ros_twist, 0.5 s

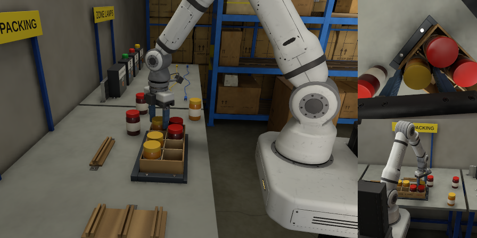R 508 -136 84, 0 -1 -100, -79 61 -1, 62. Base. Camera 313 702 479, 13 -90 -41, -99 -16 2

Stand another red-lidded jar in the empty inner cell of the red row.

twist: {linear: {x: 0.001, y: -0.002, z: 0.053}, angular: {x: 0.00, y: 0.00, z: 0.00}}
gripper: {position: 0.076}
cmd_vel: {linear: {x: 0.000, y: 0.000}, angular: {z: 0.000}}
